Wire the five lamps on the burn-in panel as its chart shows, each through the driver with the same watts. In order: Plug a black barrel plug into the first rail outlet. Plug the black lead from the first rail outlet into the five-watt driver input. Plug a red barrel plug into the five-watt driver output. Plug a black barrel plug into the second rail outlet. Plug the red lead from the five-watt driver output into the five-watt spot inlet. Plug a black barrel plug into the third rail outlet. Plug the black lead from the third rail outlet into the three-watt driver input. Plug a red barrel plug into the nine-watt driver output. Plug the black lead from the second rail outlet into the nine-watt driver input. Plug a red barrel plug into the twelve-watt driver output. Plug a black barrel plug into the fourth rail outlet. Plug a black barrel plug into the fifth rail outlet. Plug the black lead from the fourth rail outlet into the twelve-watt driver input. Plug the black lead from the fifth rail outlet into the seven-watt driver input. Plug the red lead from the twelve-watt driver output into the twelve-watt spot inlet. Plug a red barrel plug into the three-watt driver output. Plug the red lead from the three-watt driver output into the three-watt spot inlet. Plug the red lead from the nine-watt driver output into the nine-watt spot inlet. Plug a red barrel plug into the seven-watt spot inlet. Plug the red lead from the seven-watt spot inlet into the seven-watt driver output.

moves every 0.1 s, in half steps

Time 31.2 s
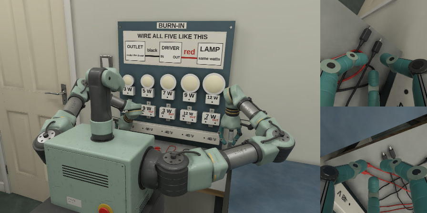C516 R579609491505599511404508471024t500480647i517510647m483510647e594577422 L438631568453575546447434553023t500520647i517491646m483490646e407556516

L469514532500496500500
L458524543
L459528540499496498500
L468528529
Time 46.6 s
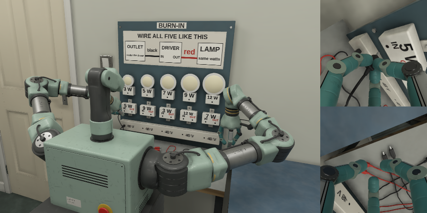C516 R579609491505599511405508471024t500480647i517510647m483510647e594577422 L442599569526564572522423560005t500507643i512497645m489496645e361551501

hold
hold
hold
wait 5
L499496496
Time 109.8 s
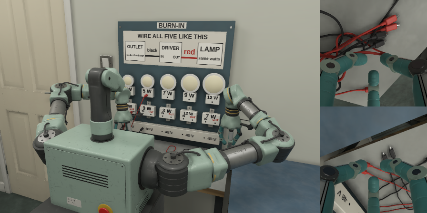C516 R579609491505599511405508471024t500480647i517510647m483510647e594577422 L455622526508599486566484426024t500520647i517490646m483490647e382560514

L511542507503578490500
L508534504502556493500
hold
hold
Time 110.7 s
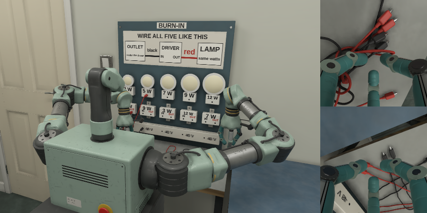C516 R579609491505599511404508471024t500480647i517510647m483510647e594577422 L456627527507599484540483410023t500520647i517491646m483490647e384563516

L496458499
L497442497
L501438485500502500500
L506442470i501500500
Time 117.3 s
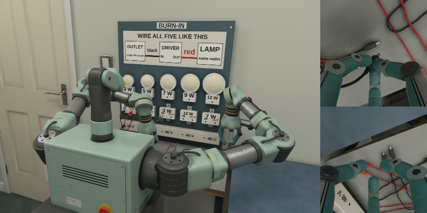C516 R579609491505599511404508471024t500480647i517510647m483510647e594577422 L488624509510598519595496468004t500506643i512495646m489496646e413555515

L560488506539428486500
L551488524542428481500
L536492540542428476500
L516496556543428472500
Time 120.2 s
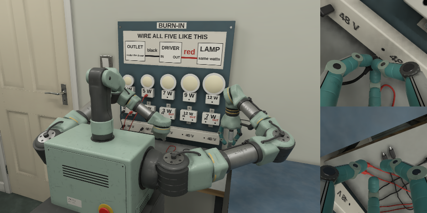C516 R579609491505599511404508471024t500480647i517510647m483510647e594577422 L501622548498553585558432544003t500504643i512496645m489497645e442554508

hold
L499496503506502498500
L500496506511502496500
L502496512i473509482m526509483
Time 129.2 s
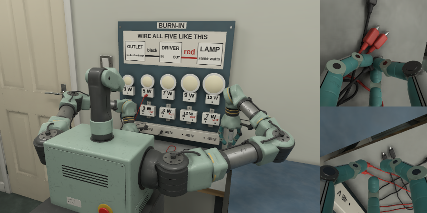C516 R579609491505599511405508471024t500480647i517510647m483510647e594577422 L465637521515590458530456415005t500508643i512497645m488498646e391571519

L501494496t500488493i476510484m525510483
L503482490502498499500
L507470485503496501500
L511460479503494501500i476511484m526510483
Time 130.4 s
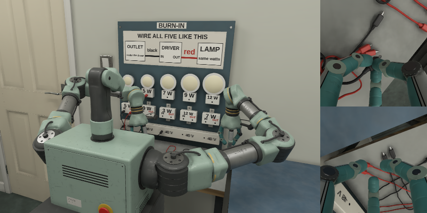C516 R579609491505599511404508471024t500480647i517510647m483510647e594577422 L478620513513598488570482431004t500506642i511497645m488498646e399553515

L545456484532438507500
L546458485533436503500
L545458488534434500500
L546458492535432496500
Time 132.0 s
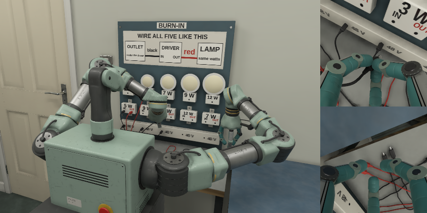C516 R579609491505599511405508471024t500480647i517510647m483510647e594577422 L497600537500564577572447544004t500506642i511497645m488498646e433530496

L522496579533468467500
L523496568523480477500
L515498552513488484500
L509496531
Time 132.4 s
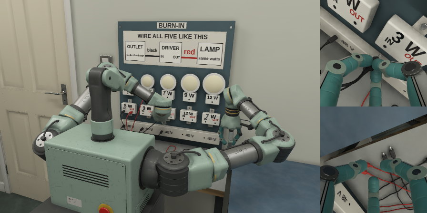C516 R579609491505599511405508471024t500480647i517510647m483510647e594577422 L501599548498554584559433544004t500506642i511497645m488498646e439534497

hold
L499496503
hold
hold
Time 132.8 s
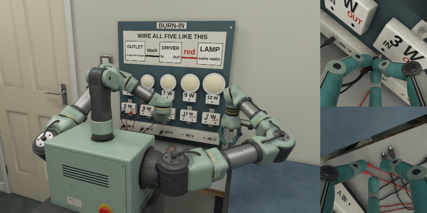C516 R579609491505599511405508471024t500480647i517510647m483510647e594577422 L501599549498553585558432544004t500506642i511497645m488498646e440535498

hold
hold
L501498504498490501500
L504496511498482501500
L506496517498480501500
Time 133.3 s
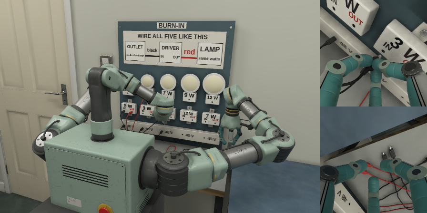C516 R579609491505599511404508471024t500480647i517510647m483510647e594577422 L502599550493554584556432548004t500506642i511497645m488498646e441536497

L507496519
L504498518
L502498516
hold
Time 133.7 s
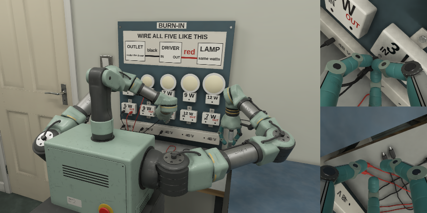C516 R579609491505599511404508471024t500480647i517510647m483510647e594577422 L503599552490554584554432550003t500505642i511496645m488498646e444538497

hold
hold
Lt500491495i476511483m526511481
hold
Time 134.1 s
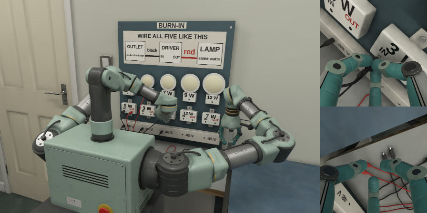C516 R579609491505599511404508471024t500480647i517510647m483510647e594577422 L503599552490554584554432550003t500505642i511496645m488498646e445538497

hold
hold
L499498509t500490494i474512482m528511480
L502498512t500489493i473513480m529512478
L502498516m530512478
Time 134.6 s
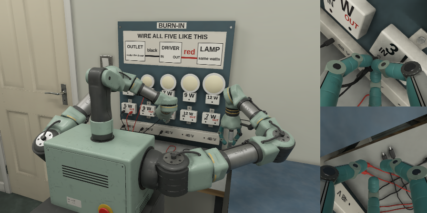C516 R579609491505599511404508471024t500480647i517510647m483510647e594577422 L503599553490554584554432550003t500504641i511496645m488497646e445538497

L502500518i472513480
L502500518
L503500520
hold
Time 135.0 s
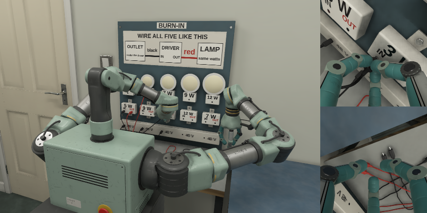C516 R579609491505599511404508471024t500480647i517510647m483510647e594577422 L504599554489554583554433551002t500503641i511496645m489497646e445539497

Lt500492495i472513479
Lm530514477
L498500511t500490494i473513480m528514478
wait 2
L498500505t500495497i485507492m516507491
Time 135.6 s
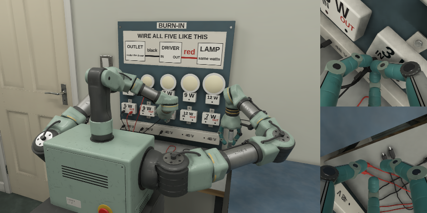C516 R579609491505599511405508471024t500480647i517510647m483510647e594577422 L504599554489554583554433550002t500503640i511496645m489496646e445539498

L497498499500500500500t500501500i499500500m501500500
L497498497t500502500i501499500m499500500
L497498492t500503501i502499500m498499500
L496490476t500504500i502498499m497499499
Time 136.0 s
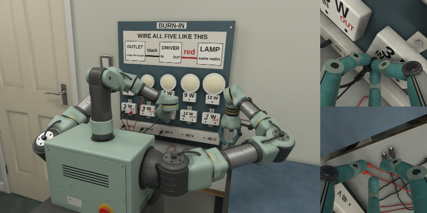C516 R580609491505599511405508471024t500480647i517510647m483510647e594577422 L504599554489554583554433551007t500505641i515495646m487495646e445539497

L495480457499502503500t500507502i503497500m495496500
L495470440496506506500t500509503i503495500m496496500
L495464427490510512500t500509505i502496501
L493460417477522523500t500507504i501498501
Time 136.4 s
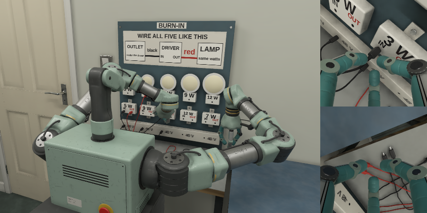C516 R579609491505599511404508471024t500480647i517510647m483510647e594577422 L504595545490556582558436551020t500515645i517490646m483492646e445534494

L491456410466534536500t500505502m500499500
L488458409458544543500t500503501
L484462410454550544500m500499500
L480470416454554544500
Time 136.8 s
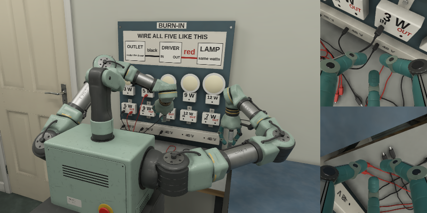C516 R579609491505599511404508471024t500480647i517510647m483510647e594577422 L502590533493569572578459547023t500519646i518490647m483491646e439526490

L476476423453558541500t500501500
L468486431454562538500
L460496438455564535500
L450510450456566531500
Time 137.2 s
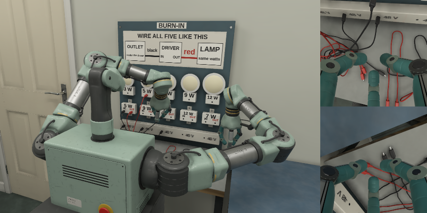C516 R579609491505599511404508471024t500480647i517510647m483510647e594577422 L498588520497585553597490521024t500520646i518490647m483490646e431523490

L444520463457568528500
L441532477458570524500
L441540490458572519500
L440546498459572515500
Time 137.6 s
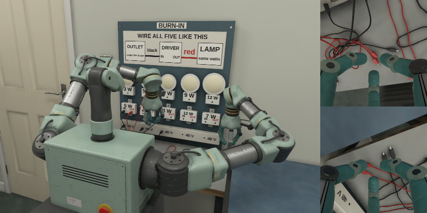C516 R579609491505599511404508471024t500480647i517510647m483510647e594577422 L489593515501595532598504483024t500520646i518490647m483490646e420526497

L442550504460574512500
L443554508460574508500
L448560510463576505500
L454568513464574500500
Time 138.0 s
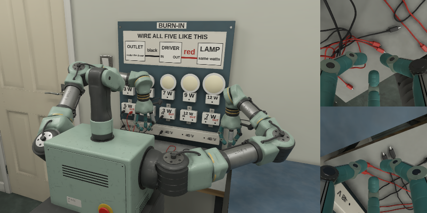C516 R579609491505599511404508471024t500480647i517510647m483510647e594577422 L481602516505599510583501445024t500520646i518490647m483490646e408535505

L461574514464574496500
L472582517465572491500
L483588519469568490500
L498584518475556490500
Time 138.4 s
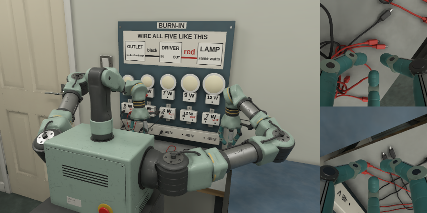C516 R579609491505599511405508471024t500480647i517510647m483510647e594577422 L477614518508599490560487421024t500520646i518490647m483490646e403548513

L505572515481542490500
L507548508
L503524503
L500506500499504498500
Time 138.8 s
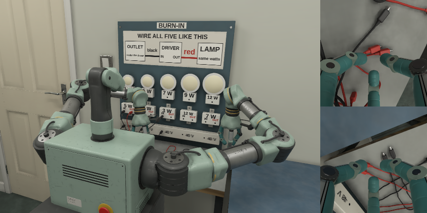C516 R579609491505599511405508471024t500480647i517510647m483510647e594577422 L478624520510598480544478413024t500520646i518490647m483490646e404556516

hold
hold
hold
L501508496497506499500
L505518490493514498500
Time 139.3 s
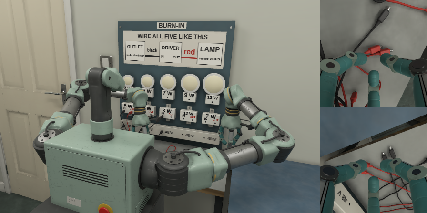C516 R579609491505599511404508471024t500480647i517510647m483510647e594577422 L478624520510598480543478412024t500520646i518490647m483490646e404557516

L508526486489524498500
L508530486486528497500
L506530487486532497500
L506532487485532495500
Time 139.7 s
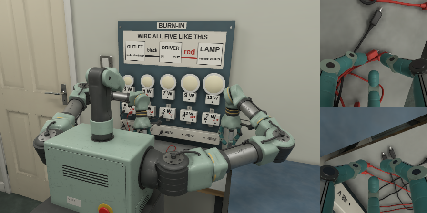C516 R579609491505599511404508471024t500480647i517510647m483510647e594577422 L479628518508596474532472409024t500520646i518490647m483490646e407561518

L505532490487530494500
L504534494487524494500
L504530499492516496500
L506528500495510498500
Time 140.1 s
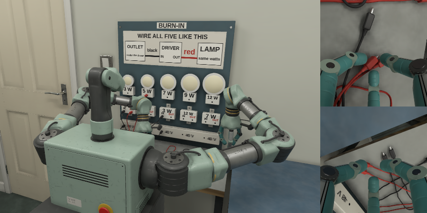C516 R579609491505599511405508471024t500480647i517510647m483510647e594577422 L481634517506593465516464408024t500520646i518490647m483490646e410566519

L509520501
L509514501
hold
hold
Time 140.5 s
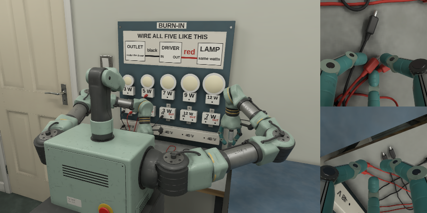C516 R579609491505599511405508471024t500480647i517510647m483510647e594577422 L482637517505593464514464408024t500520646i518490647m483490646e412568519

hold
L497500499t500496500i496502500m503501500
Li495502500m504502500
L497502499t500496500i495502500
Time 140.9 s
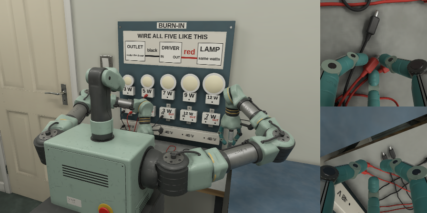C516 R579609491505599511404508471024t500480647i517510647m483510647e594577422 L482637517506593464514464408019t500517646i515491647m484491646e412568519

L497502499t500496500i496503500m504502500
Lt500498500i499501499m502501500
Lt500495498i492504496m507504497
L499500496t500489494i483509490m516509491
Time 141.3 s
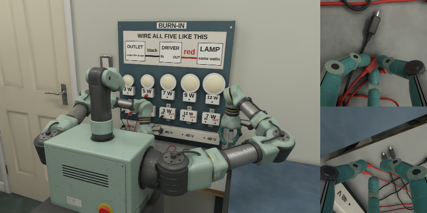C516 R579609491505599511404508471024t500480647i517510647m483510647e594577422 L482638517506593464514464408012t500513646i513493646m487493646e412569520

Lt500483490i476513484m523513484
Lt500484491i475512483m524512484
L497500499i476511484
Lt500487493
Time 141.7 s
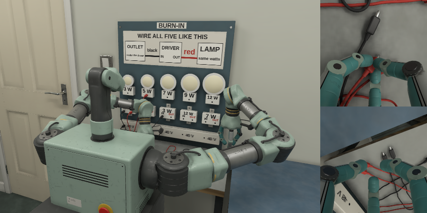C516 R579609491505599511404508471024t500480647i517510647m483510647e594577422 L483637517506593464514464408005t500507643i511497645m488496645e412569520

Lt500488493m523510485
Li477510485m522510486
L497494497i476511484m523510485
L495480493503498501500
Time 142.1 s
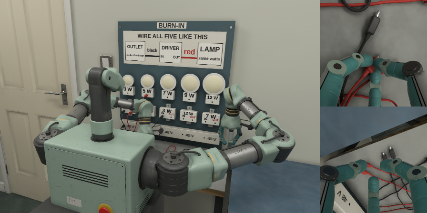C516 R579609491505599511404508471024t500480647i517510647m483510647e594577422 L482637517506593464514463408005t500507643i511497645m488496645e412569519

L496466489503496501500
L495456487503494501500
L495448485508486504500
L491438486516470509500
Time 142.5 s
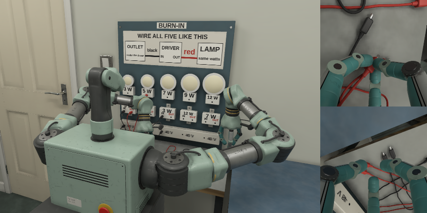C516 R579609491505599511405508471024t500480647i517510647m483510647e594577422 L482632515506594466517465408005t500507643i511497646m488496645e411565519

L489428487524454515500
L485424488531442516500
L484426491533436516500
L483430495536434512500e490420465
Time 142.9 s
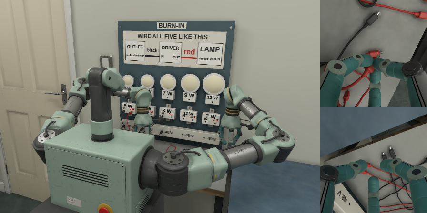C516 R579609491505599511405508471024t500480647i517510647m483510647e594577422 L480621514505598482544481412004t500507643i511497646m488496645e408554515

L485434499537430508500i475511483m524510484
L484436502538428505500
L484438504537426502500
L486440507539426496500
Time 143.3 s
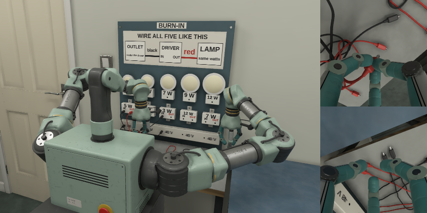C516 R579609491505599511404508471024t500480647i517510647m483510647e594577422 L478610515504600506578501438004t500506643i511497646m488496645e406542509

L485444512540426492500
L487448517540426488500
L489454528541426483500
L493460534542428481500
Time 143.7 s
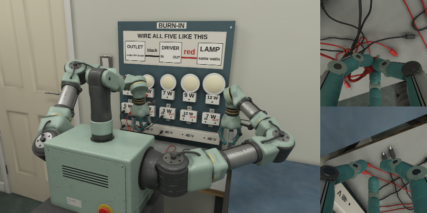C516 R579609491505599511404508471024t500480647i517510647m483510647e594577422 L476602519503595530596505474004t500506643i511497646m488496645e405533504

L496470542542428476500
L500480547541430472500
L501488551542432468500i474510482
L505494554542436463500
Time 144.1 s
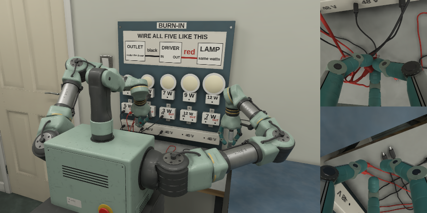C516 R579609491505599511404508471024t500480647i517510647m483510647e594577422 L477599527501587549600494507004t500506643i511497646m488496645e407529501

L507496555543438459500
L510500558544440456500
L516500560544442452500
L518502566544444450500
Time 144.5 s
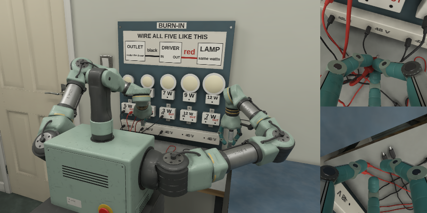C516 R579609491505599511405508471024t500480647i517510647m483510647e594577422 L479599538500571570585464537004t500506643i511497646m488496645e412530502

L521500569542452451500
L522500573538458452500
L522500571531468461500
L520500565522478473500
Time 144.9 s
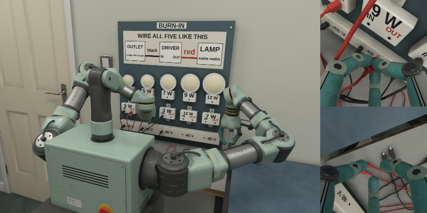C516 R579609491505599511405508471024t500480647i517510647m483510647e594577422 L483599550498557582564437545004t500506643i511497646m488496645e419535504

L516498550513488483500
Lt500488493i475511483m524511484
hold
L499496503502500499500
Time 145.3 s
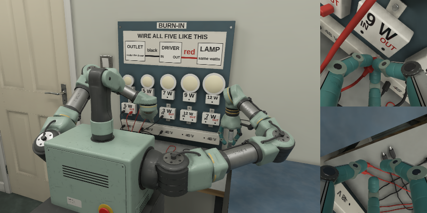C516 R579609491505599511405508471024t500480647i517510647m483510647e594577422 L484599555498554584558432544004t500506643i511497646m488496645e421538506

L497496499502500499500
L497498499
hold
hold
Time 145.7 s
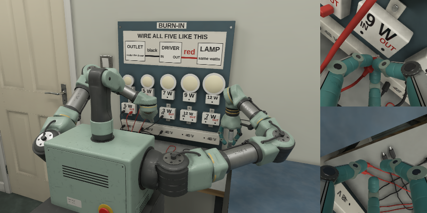C516 R579609491505599511404508471024t500480647i517510647m483510647e594577422 L484599555498553585558432544004t500506643i511497646m488496645e421538506

hold
hold
hold
hold
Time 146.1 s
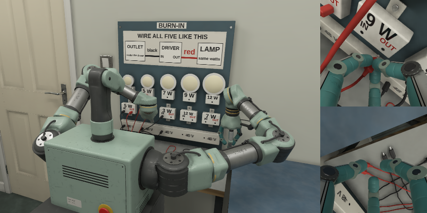C516 R579609491505599511404508471024t500480647i517510647m483510647e594577422 L484599555498553585558432544004t500506643i511497646m488496645e421538506

hold
L499496509498500501500
L502494516496500501500
L504494522
L504494522
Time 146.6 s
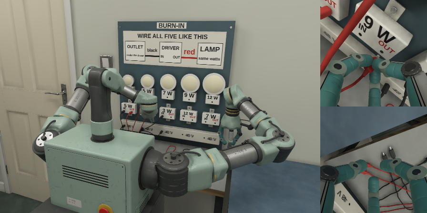C516 R579609491505599511404508471024t500480647i517510647m483510647e594577422 L485599557498554584559433545004t500506643i511497646m488496645e421539506

L504496518
L503498514
L502498510
hold
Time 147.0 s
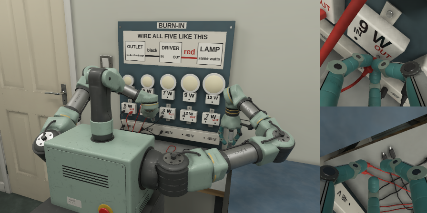C516 R579609491505599511405508471024t500480647i517510647m483510647e594577422 L486599559498555584559433545003t500505642i511497646m488496645e422539507

hold
hold
hold
L498498507
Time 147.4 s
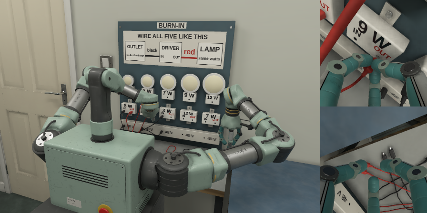C516 R579609491505599511404508471024t500480647i517510647m483510647e594577422 L486599559498555584559433545003t500505642i511497646m488496645e422540507

L500498511t500488492i472513480m526513481
L501498515i472513479m527513480
L502500518
L502500518
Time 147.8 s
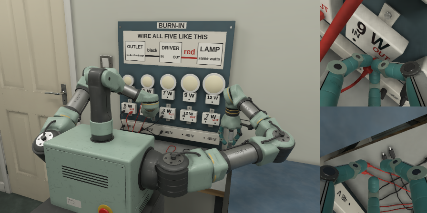C516 R579609491505599511404508471024t500480647i517510647m483510647e594577422 L486598560498555584559433545003t500504641i511496646m489495645e422540507

L503500520
hold
hold
hold
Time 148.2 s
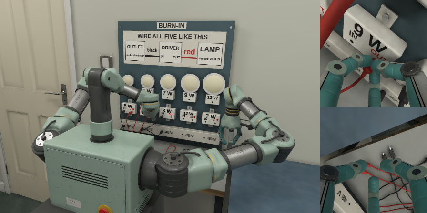C516 R579609491505599511405508471024t500480647i517510647m483510647e594577422 L487598561498555584559433546002t500503641i511496646m488495645e422541507

hold
hold
L498500505t500493496i480510487m519510488
L496498499500500500500t500498499i495503498m505503498
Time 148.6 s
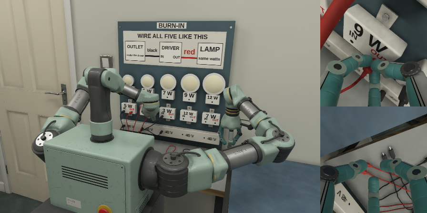C516 R579609491505599511405508471024t500480647i517510647m483510647e594577422 L487598561498555584559433545003t500504641i511496646m488495645e422541507

L497498497t500501500i501500500m499500500
L495496493t500502500i502499500m498499500
L494490479t500504500i502498500m498498500
L495480462t500504500i502498499m497498499
